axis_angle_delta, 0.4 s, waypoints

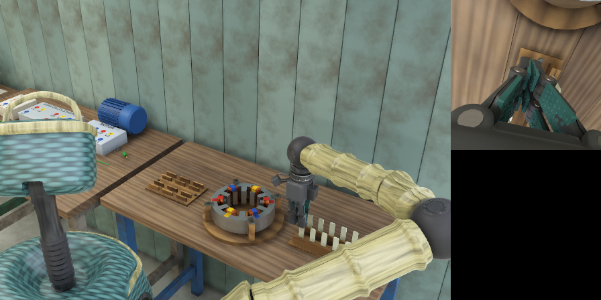R 658 -384 95, 0 0 -100, 93 -37 0, 1. Camera -533 -434 1007, 85 19 -50, 21 -98 -1

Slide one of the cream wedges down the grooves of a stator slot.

position: 0.0 0.5 5.4; rotation: 0.03 -0.01 1.00 7.0; gripper: 0.0
